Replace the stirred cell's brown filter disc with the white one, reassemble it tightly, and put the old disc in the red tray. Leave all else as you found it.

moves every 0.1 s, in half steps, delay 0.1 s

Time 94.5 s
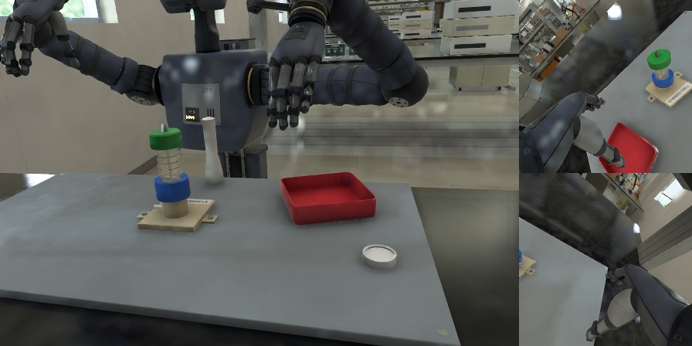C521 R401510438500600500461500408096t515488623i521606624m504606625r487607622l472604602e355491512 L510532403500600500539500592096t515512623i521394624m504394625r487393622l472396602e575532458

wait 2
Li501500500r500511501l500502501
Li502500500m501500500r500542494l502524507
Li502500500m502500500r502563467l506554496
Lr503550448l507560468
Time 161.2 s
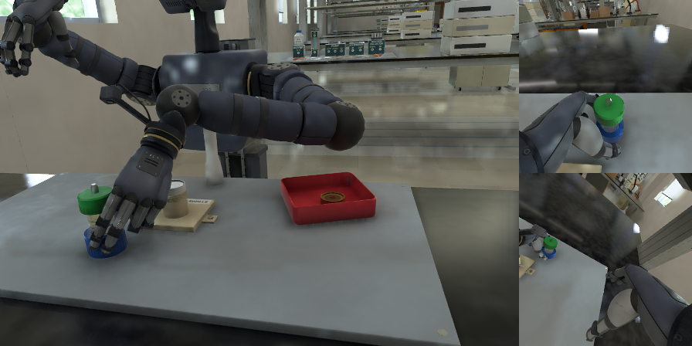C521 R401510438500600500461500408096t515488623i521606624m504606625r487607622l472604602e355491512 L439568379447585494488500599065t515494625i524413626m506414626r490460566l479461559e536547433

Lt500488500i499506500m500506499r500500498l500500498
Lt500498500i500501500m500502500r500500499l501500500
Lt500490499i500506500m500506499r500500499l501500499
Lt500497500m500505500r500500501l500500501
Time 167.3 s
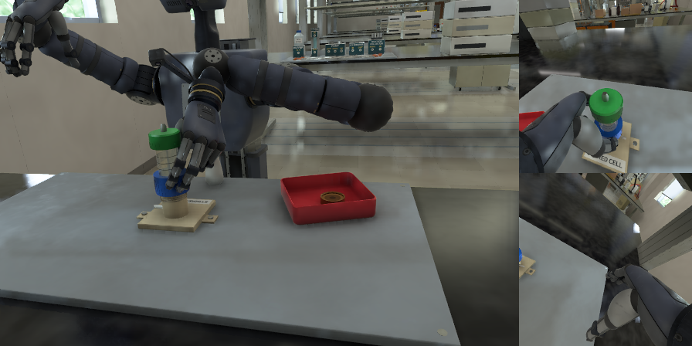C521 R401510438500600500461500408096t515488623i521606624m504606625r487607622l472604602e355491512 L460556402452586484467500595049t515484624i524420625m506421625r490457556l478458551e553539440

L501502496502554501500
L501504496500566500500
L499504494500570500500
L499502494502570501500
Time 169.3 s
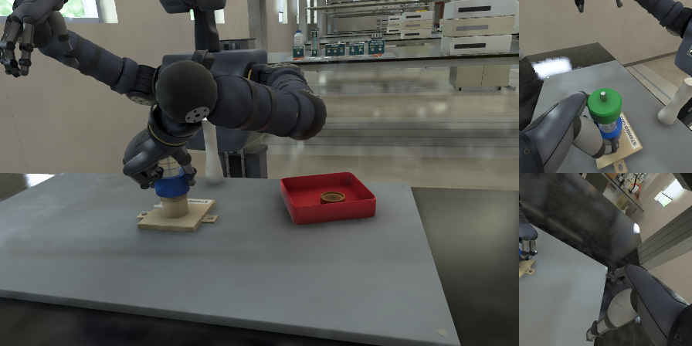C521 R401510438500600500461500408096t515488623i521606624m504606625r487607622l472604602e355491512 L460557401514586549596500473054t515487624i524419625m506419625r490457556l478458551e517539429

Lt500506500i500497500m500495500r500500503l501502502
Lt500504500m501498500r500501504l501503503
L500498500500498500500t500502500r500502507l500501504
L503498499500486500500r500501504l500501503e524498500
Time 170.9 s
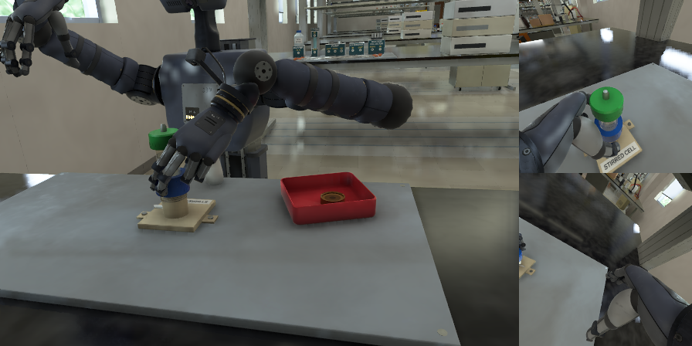C521 R401510438500600500461500408096t515488623i521606624m504606625r487607622l472604602e355491512 L461556401449585513524500597062t515492624i524415625m507415625r490460566l479461560e563540447

L498498506500416500500
L498498503500430500500t500495500i500501500m500505500
L498498503500450500500t500496500m500499500
L499500502501480498500t500496500e476492486
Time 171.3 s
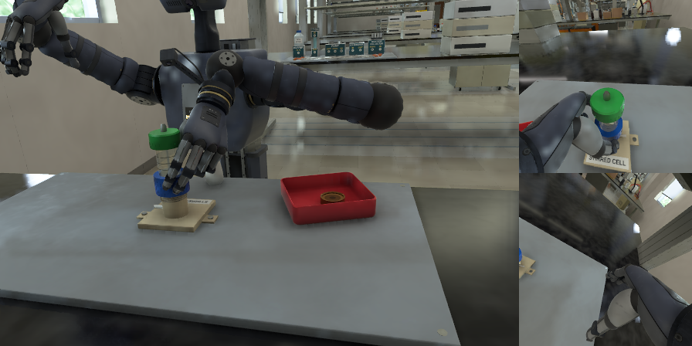C521 R400510437500600500461500408096t515488623i521606624m504606625r487607622l472604602e355491512 L460556401449585484470500595053t515487624i524419625m507419625r490460566l479461560e553539440

L500500500501510498500t501491499i499506500m500505499r500500499
L503500495500540500500t502475495i499514498m499514497r500500497l500500498
L503502492503566499500t503460488i498521497m499521495l501500497
L501502491503578499500m499518495r500500497
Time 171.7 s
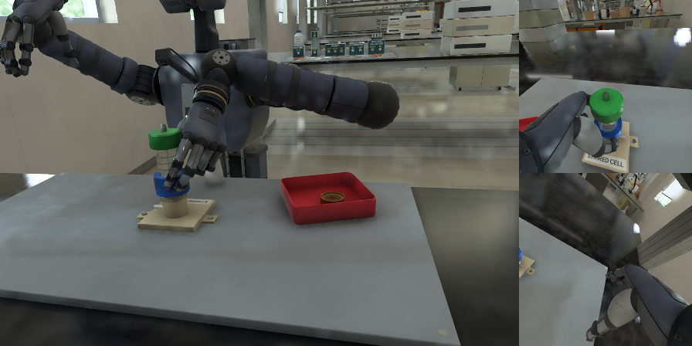C521 R400510438500600500461500408096t515488623i521606624m504606625r487607622l472604602e355491512 L460556402449585488478500598050t516485624i524420625m506420624r490460565l479461559e557539442

L500502493500582500500t502464490m500518496r500500497l501499497
L498502492501584503500t501471493i499515498m500514497r500500497
L497502491502584501500t500477495i499513498m500512498r500500497l500500498
L496502492502584501500t500484497i499509499m500508499r500500497l500500498
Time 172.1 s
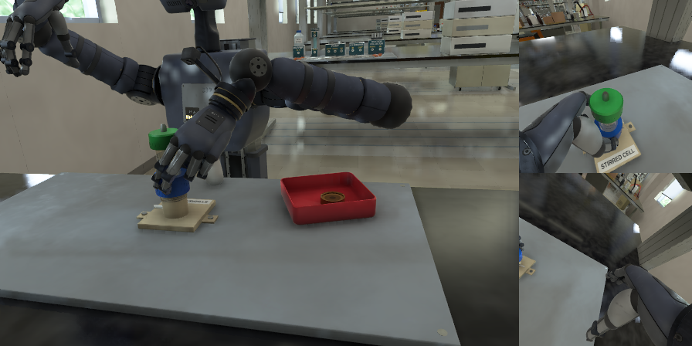C521 R401510438500600500461500408096t515488623i521606624m504606625r487607622l472604602e355491512 L461556401453585524544499590048t516484624i524421625m506421625r490460561l479460555e562542445

L493500493501588503500t499489499i499506500m500506500l500500498
L492500494501592503500t499492499i499505500m500504500r500499497l500499498e418508454
L491502496500592500500l500499498e397496449
L489502498498590499500t499488498i499506499m500505499e383484451
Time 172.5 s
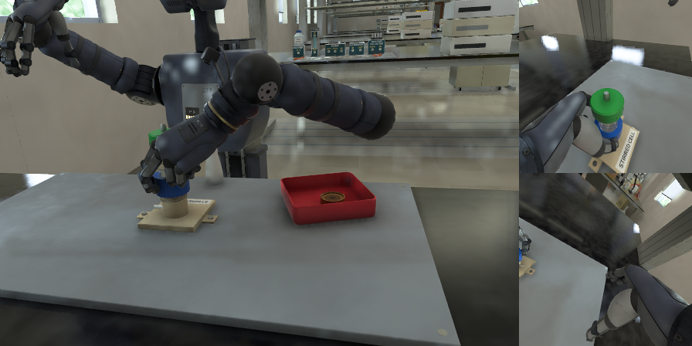C521 R401510437500600500461500408096t515488623i521606624m504606625r487607622l472604602e355491512 L460556400477584548590500544050t515486624i524421626m506420625r491459557l479460552e544543436

L490500500500588500500t500483498i499508499m500507499r499499499l500499499
L492500502500578500500t500488498i500505499m500505499
L494500501500556500500t500497500i500501500m500501500r500500501
L496500502498532499500t500501500i500498500m500498500r501501501l500501501
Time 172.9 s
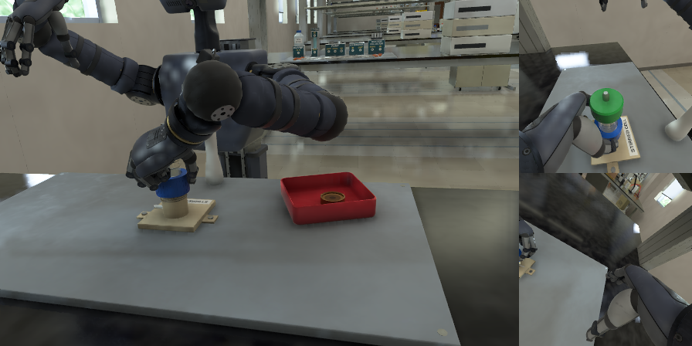C521 R401510437500600500461500408096t515488623i521606624m504606625r487607622l472604602e355491512 L459556400508584553599500484050t515486624i524421625m506421625r490458556l478458551e520538429

L501500503498502499500t500502500i500497500m500497500
L504500501498472499500t500503500i500496500m500496500
L508502498498444499500t500504500i500495500m500495500
L510500500500424500500r499501502l501501504e622524527
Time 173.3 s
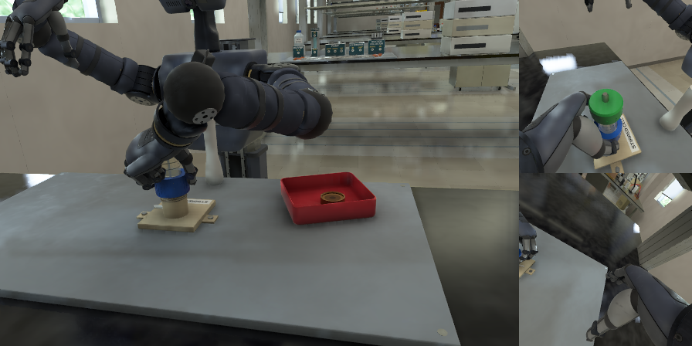C521 R400510438500600500461500408096t515488623i521606624m504606625r487607622l472604602e355491512 L459556401508585553599500485056t515489624i524418625m506418625r491459557l478460552e522539430

L512500501500412500500t500502500r499499505l501501503
L511500505500408500500r499500505
L508498506499408502500r500501504l500500502
L505498506500410500500t500499500r500501503
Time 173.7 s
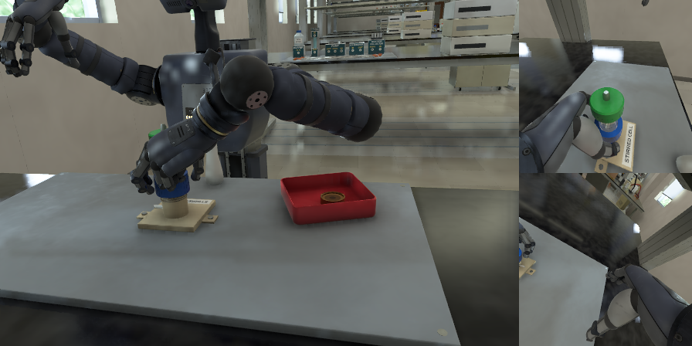C521 R401510437500600500461500408096t515488623i521606624m504606625r487607622l472604602e355491512 L460556400473585545585499553063t515492624i524415625m506414625r490459562l479461555e554543440

L504500508500414500500l500500502
L503500509500416500500r500500502l500500502
L503500509500418500500
L500500507500418500500t500498500i500503500m500502500l501500502e492498494
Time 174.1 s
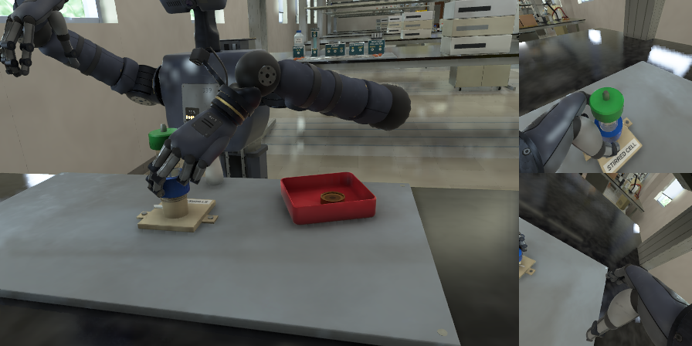C521 R401510438500600500461500408096t515488623i521606624m504606625r487607622l472604602e355491512 L461557401451585519536499593062t515492624i524415625m506414625r490460565l478461558e564540447

L498500506500416500500t500495500i500505500m500505500
L498500506500416500500i500505500
L498498506500434500500t500496500i500501500m500505500
L498498503500456500500t500496500i500499500m500505500
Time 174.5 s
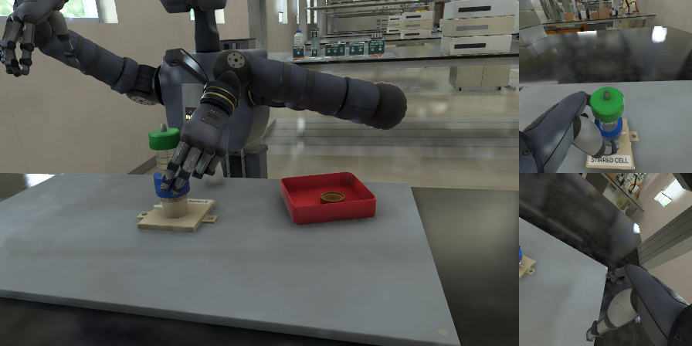C521 R401510437500600500461500408096t515488623i521606624m504606625r487607622l472604602e355491512 L460556402448585488477500597054t515488624i524419625m506418625r490460566l479461559e555540441

L499500502500486500500t500496500m500499500
L501500498501516498500t501487499i499507500m500505499r500499499l500500499
L503502495501546498500t503472494i499516498m500514496r500500498l500500498
L501502491501568498500t504461488i498521496m500521494r500500497l500500497
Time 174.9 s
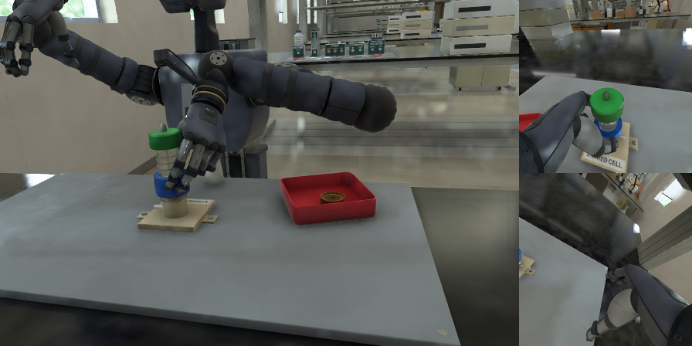C521 R401510438500600500461500408096t515488623i521606624m504606625r487607622l472604602e355491512 L460556402449585487475500597050t515485625i523420626m506420625r490460565l479461559e557540442

L501502491502580501500t503465490i499518497m500518495r500500497
L498502492502584501500t502468491m500517496r500500497l501499498
L497502491500584500500t501474494i499515498m500514498r500500497l501499498
L496500492499582502500t500479496i499511499m500511499r500500497l500499498
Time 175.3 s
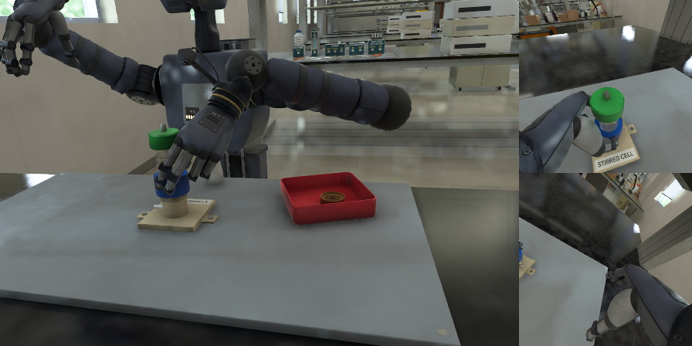C521 R401510438500600500461500408096t515488623i521606624m504606625r487607622l472604602e355491512 L461556401451585518533499594048t516484624i524421625m506421625r490460562l479460556e562542446

L493500493501584503500t499487498i499507499m500507499r500500497l500500498
L492500494502588501500t499490498i499505499m500505499r500499497l500500498e437512462
L491500496500592500500t499492499i499504500m500504499l500499498e413504453
L489500498499592502500m500505499e394496449
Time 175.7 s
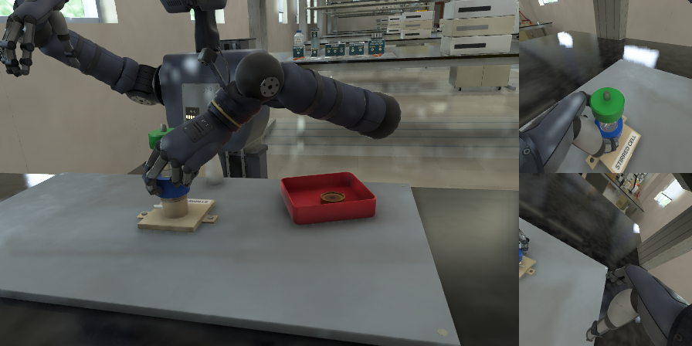C521 R401510438500600500461500408096t515488623i521606624m504606625r487607622l472604602e355491512 L460556400467585542578499563049t515485624i524421625m506421625r490460558l479460553e554544441

L491500499499590502500t500486498i499507499m500507499r499498499e382486453
L490500500500586500500t501479497i499509499m500510499l500500499
L492500502500574500500t500489499i500505500m500505500r500499500
L495500504500552500500t500499500i500500501m500500499r501501500l500500501
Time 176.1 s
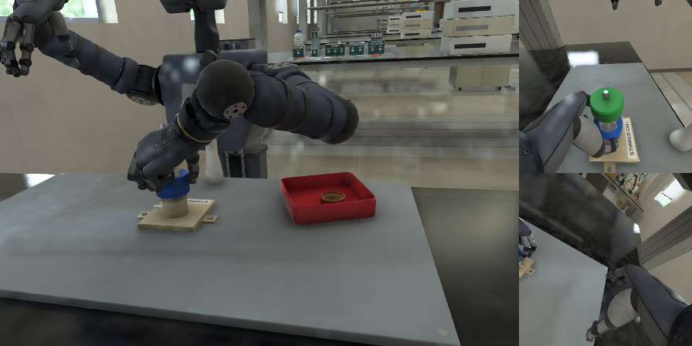C521 R401510437500600500461500408096t515488623i521606624m504606625r487607622l472604602e355491512 L459557400503584554600500494049t515486624i523421625m506422625r490458557l478459552e523540430

L498500503498530499500t500502500i500498500m500498500l500500501
L501500503498514499500t500502500i500496500m500496500r500501500
Lt500503500i500495500m500496500
Lt500505500i500495500m500495500r500501502l500500501
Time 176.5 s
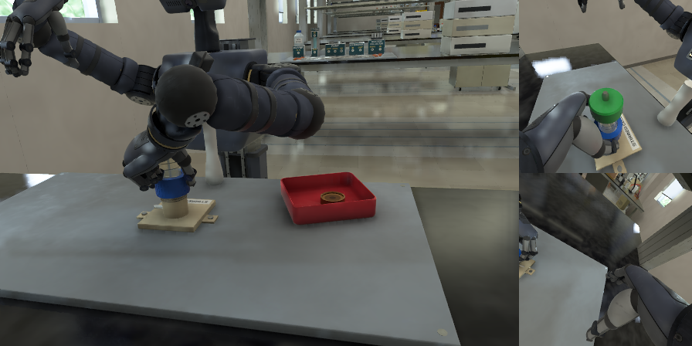C521 R401510438500600500461500408096t515488623i521606624m504606625r487607622l472604602e355491512 L459556401514584552597500474054t515488624i524419626m506419625r491459557l478459552e516538429

Lt500503500r500500504
Lr500501503l501502503
L500500500500498500500m501500500r499499505l501501503
L500500500500488500500r499500504l500501502
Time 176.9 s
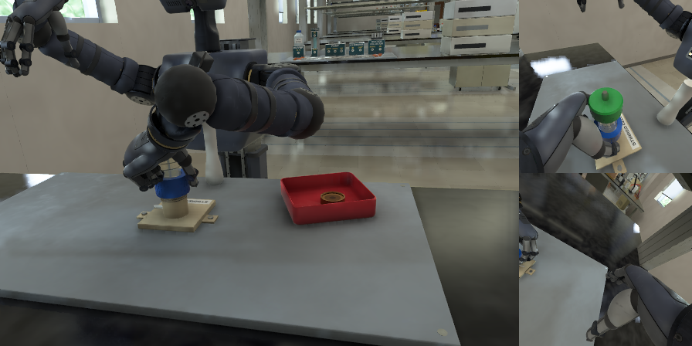C521 R401510437500600500461500408096t515488623i521606624m504606625r487607622l472604602e355491512 L459557401514585552596500474062t515492624i524415626m506415625r491460560l478459554e516538429

L503500499498474499500r500500504l500500502
L508500498498452499500r500500502
L510500500500430500500r500500502l500500502e614526525
L511498502499416502500e629518535
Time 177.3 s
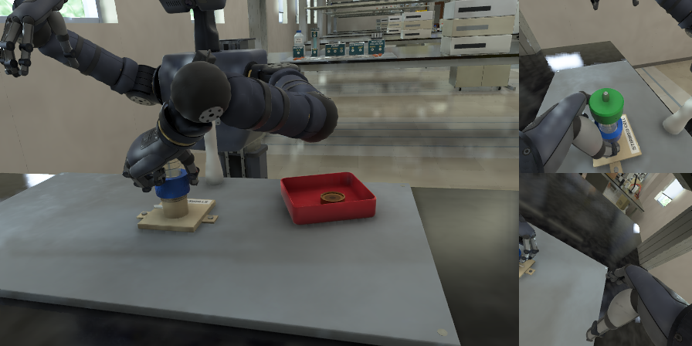C521 R400510437500600500461500408096t515488623i521606624m504606625r487607622l472604602e355491512 L459557400501585553600499501062t515492624i524414626m507415625r490460565l478460557e532543432

L509500504499410502500
L508500506502408501500l501500501
L507498507500410500500
L506500509500414500500
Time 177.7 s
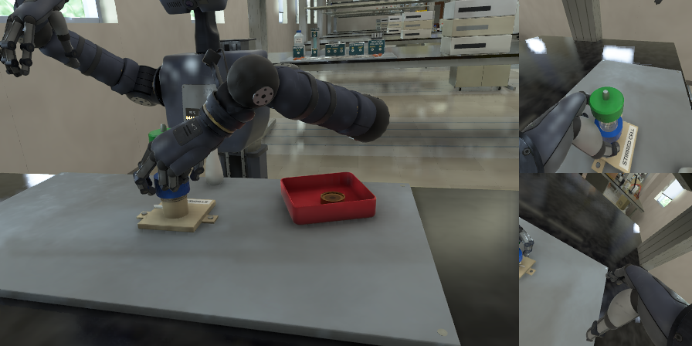C521 R401510438500600500461500408096t515488623i521606624m504606625r487607622l472604602e355491512 L460557400468585541578499563062t515492624i524414626m507415625r490460566l479460559e557543442

L503500509500416500500l500501501
L502500508500418500500
L500500507499418502500
L500500507499416502500t500495500i500507500m500505500
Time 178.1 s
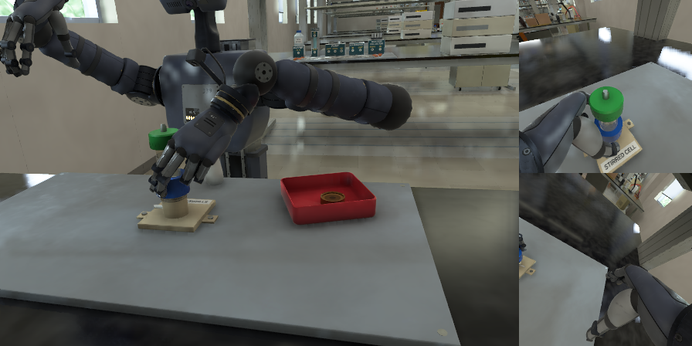C521 R401510438500600500461500408096t515488623i521606624m504606625r487607622l472604602e355491512 L461557401451586518534500594062t515492624i524414626m507415625r490460566l479461559e563541447

L500498507500416500500i500509500
L498496506500428500500i500504499m500505500e446488463
L498498503500450500500t500496500i500498499m499500500
Lt500496500m500499500
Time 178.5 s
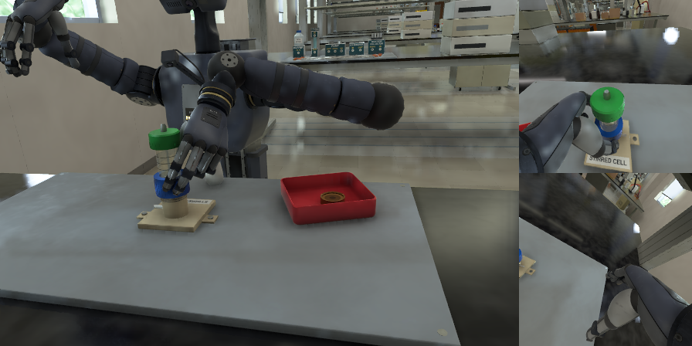C521 R401510437500600500461500408096t515488623i521606624m504606625r487607622l472604602e355491512 L460556401449585484471501596053t515488624i524420625m507419625r490460566l478461560e554539440

L500500500500506500500t501500500i500501500m500501500
L501500496500536500500t501485498i499510500m500509499r500500498l500500499
L503504492503562499500t503469493i498518498m500517496r500500497l501500497
L502502494503578499500t503460488i498521496m499520494r500500497
